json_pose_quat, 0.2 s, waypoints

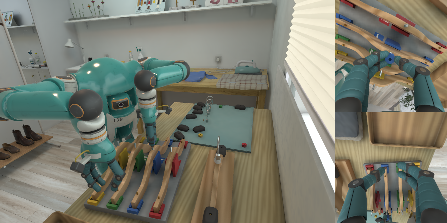R 570 -345 174, 0 1 -100, -88 -47 0, 27, tips 0 -22 146, 12 21 147, -12 22 147. L 480 -105 161, -2 1 -100, 77 -63 -2, 11, tips 0 14 145, 12 -13 147, -12 -14 146. Base. Camera 1004 -512 563, -66 63 -40, 71 70 -7
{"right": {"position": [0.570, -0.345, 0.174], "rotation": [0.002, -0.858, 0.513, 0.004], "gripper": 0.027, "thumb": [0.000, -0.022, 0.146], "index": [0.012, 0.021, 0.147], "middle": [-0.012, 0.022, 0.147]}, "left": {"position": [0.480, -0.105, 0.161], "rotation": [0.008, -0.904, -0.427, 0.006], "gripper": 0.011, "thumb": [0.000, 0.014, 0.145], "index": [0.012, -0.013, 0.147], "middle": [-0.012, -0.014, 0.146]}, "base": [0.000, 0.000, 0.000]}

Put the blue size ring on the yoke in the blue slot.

{"right": {"position": [0.569, -0.345, 0.174]}, "left": {"position": [0.480, -0.105, 0.156], "rotation": [0.010, -0.904, -0.427, 0.005], "gripper": 0.000, "thumb": [0.000, 0.004, 0.141], "index": [0.012, -0.004, 0.144], "middle": [-0.012, -0.007, 0.143]}}
